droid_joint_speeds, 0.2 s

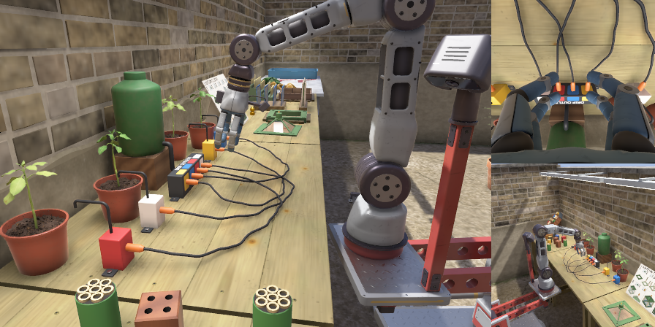R joints 9 -6 116 0 57 -90, 733 -67 144, 22 -3 -98, 16 99 0, 42, tips 18 -29 147, 18 29 146, -18 29 147, -18 -29 146. Torso joints 196. Base. Camera 686 881 409, 0 -95 -33, -100 1 -1

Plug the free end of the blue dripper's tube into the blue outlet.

[0.00, -0.51, 0.31, 0.00, -0.15, 0.00, 0.67, 0.000, 0.000, 0.000, 0.000, 0.000, 0.000, 0.000, 0.000, 0.000, 0.000, 0.000, 0.000, 0.000, 0.000, 0.000, 0.00]
